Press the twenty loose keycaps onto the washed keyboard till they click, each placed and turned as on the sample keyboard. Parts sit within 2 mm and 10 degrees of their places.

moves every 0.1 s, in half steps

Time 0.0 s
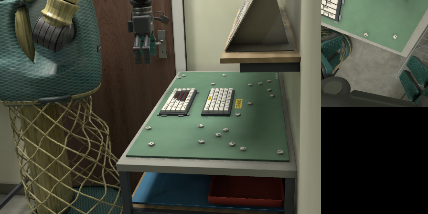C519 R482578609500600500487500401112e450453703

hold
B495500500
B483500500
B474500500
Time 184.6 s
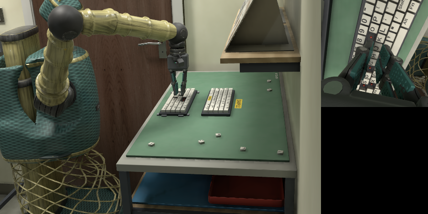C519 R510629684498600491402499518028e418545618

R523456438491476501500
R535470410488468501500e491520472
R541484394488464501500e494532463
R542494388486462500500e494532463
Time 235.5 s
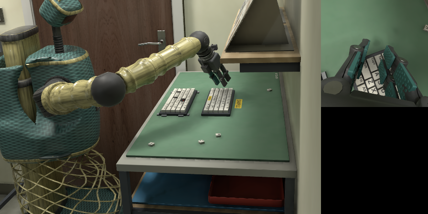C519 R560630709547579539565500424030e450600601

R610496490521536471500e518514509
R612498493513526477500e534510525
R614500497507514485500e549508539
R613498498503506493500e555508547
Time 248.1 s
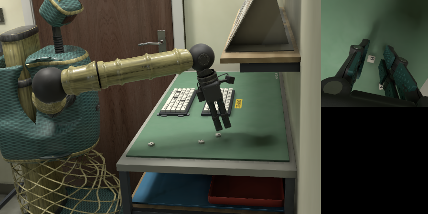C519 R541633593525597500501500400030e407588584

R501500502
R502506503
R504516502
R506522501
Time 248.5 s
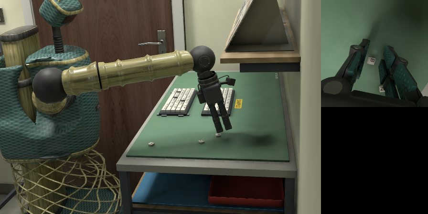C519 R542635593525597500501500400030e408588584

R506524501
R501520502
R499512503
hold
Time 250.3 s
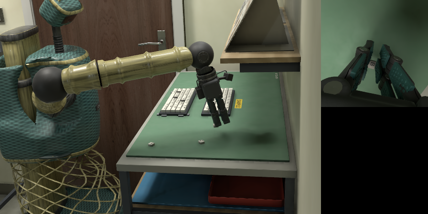C519 R541632597525597501507500400015e407587584

R466456599500462500500e489486502
R464470607500460500500e491492501
R463484608501460502500
R462496607501460502500
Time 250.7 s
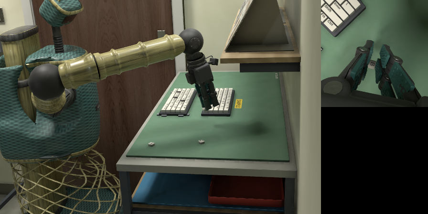C519 R533623621523597508537499407015e405585584

R460498608501460502500
R460500608503460501500e507498503
R463502608503460501500e511498505
R462502607501460502500e515494507
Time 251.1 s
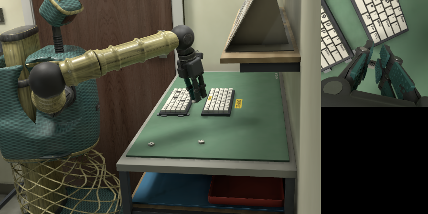C519 R526623641520597514560499420015e406583585

R460500608501460502500e517490510
R460500608501460502500e521486512
R459502606503460501500e523484516
R459506606503460501500e527484518
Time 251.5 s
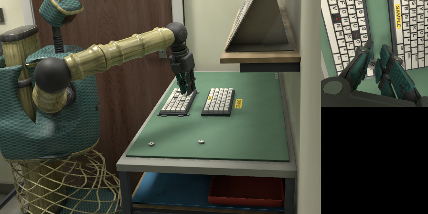C519 R517623667514597520583500444015e410580588

R461510605501460502500e532486519
R462520599501460502500e535488519
R466530591501462502500e537492518
R473534570503470501500
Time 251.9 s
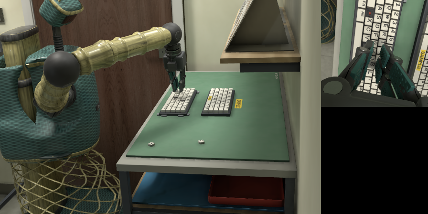C519 R508627688507597523595500470015e417577592

R481532547503480501500
R490526524
R497522509
R501514502500500500500
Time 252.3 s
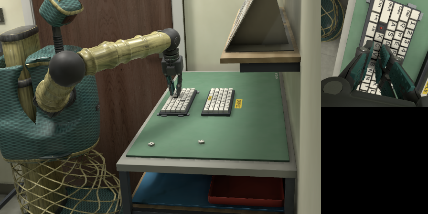C519 R506633694504597525598501479015e420578593

R500508500
hold
hold
hold
R500500500500500500510
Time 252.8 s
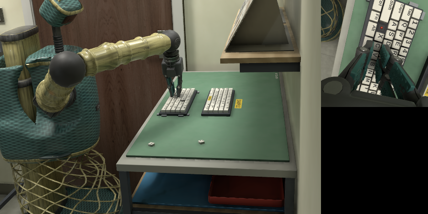C519 R506634694504597525598501479015e420578593

hold
R500500500500500500505
hold
R501496502498500501500
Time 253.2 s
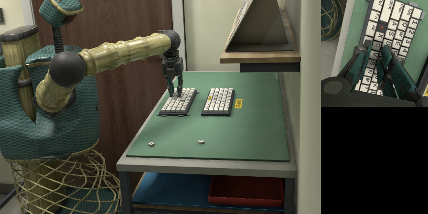C519 R506634694504597525598501479022e420578593

R501490502496500501500
R501490504488500501500
R500496507478500503500
R502502506475500505504
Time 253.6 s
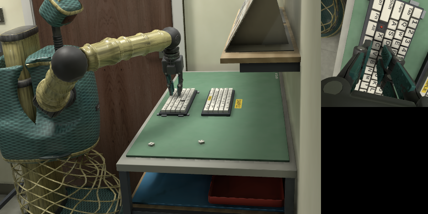C519 R506633694503599516598500479022e423573597

R502506506479500505500
R498506501488500504500e516488516
hold
hold
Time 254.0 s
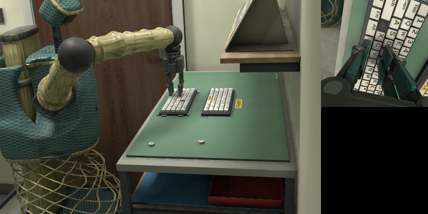C519 R506634695500600506598501479026e426569601

hold
hold
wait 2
R501500502500500500474
hold
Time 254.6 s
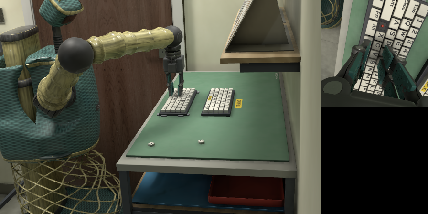C519 R506634695500600506598501479022e426569601

hold
hold
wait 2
R498502501
R498508501
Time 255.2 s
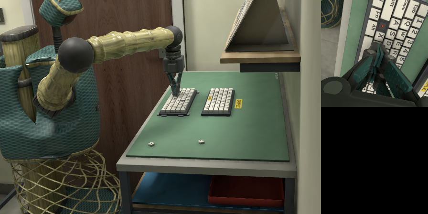C519 R506634695500600506598501479000e426569602

R500516500
R501522502
R501524502
R501532502
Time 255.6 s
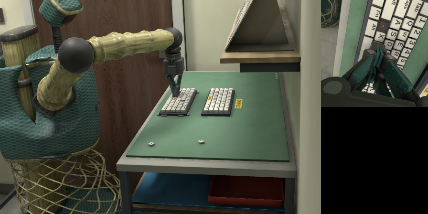C519 R506636695501600505598500479000e427569602

R500536500
hold
hold
R500504500
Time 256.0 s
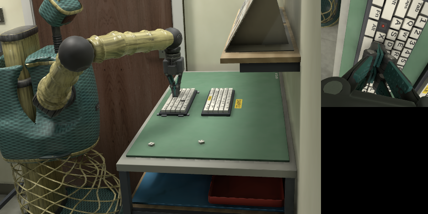C519 R506636695501600504598500479000e427568602

R502474499506502501524e491502494
R503450486504510499500e483496492
R506444469502522499500e474490491
R516458438500544500500e465494485
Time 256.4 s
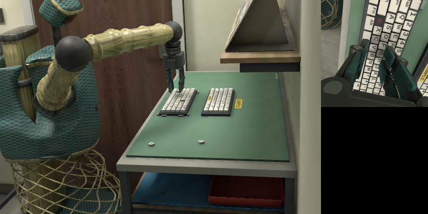C519 R507628692501600506596500471030e424567601

R525472410498562501500e458502478
R527484391498570501500e456508475
R527492387498570501500e459510475
R527498384497572502500e462512477
